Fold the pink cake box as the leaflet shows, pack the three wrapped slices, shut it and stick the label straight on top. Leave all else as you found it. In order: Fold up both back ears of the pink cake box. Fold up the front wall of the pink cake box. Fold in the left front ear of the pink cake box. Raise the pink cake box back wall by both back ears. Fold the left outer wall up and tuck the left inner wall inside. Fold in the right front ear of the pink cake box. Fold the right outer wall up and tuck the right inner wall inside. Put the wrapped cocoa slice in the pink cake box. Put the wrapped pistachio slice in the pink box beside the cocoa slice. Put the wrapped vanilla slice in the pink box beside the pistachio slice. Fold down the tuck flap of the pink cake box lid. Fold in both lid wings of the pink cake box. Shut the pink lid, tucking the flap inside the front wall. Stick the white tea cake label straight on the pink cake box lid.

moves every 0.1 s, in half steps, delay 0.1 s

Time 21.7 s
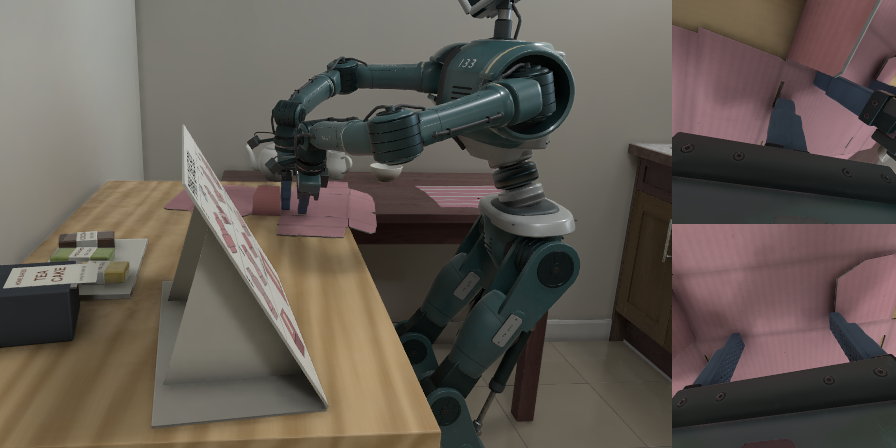C516 R473600634497600506490494599100e506526697 L485599610488589544490455589000e527540521

R510520497 L496518499
R500518487491496493500 L492514491500498500500
R488520476489494494500 L483512479500494500500e505496491
R473520456491490495500 L471514462498490499500
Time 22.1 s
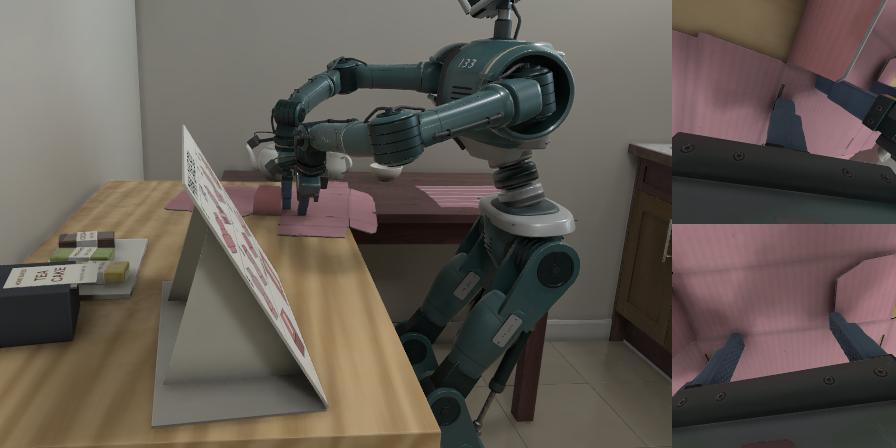C516 R473600633498600506489494599101e506526695 L485600609487589545490454588000e527540520

R462520442491486495500 L465514450498486499500
R456520436491484495500 L462514445498486499500
R457520438491484495500 L463516446498486499500
R467520451490488497500 L470514457498488499500
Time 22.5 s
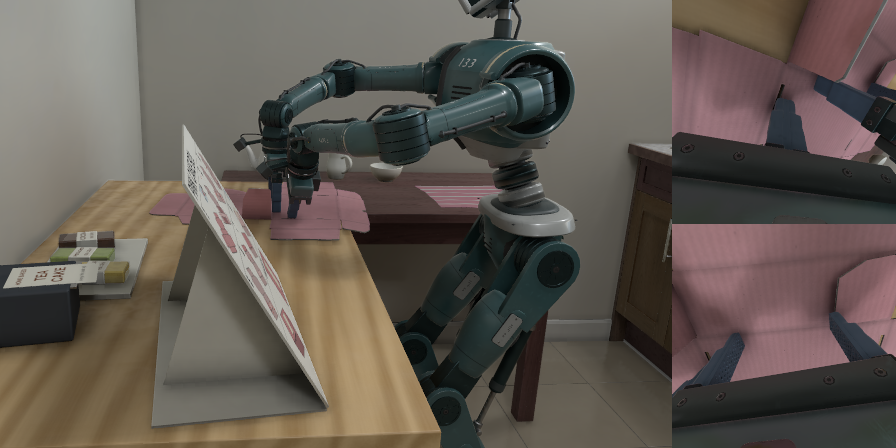C516 R466600624498600505481495598100e503528684 L479600601484588544483454587000e529539517

R477520464491494498496 L481516470498492499500
R490510480490510497500 L490516484
R503500487488524496469 L495514494498498499500
R512492491490520497500
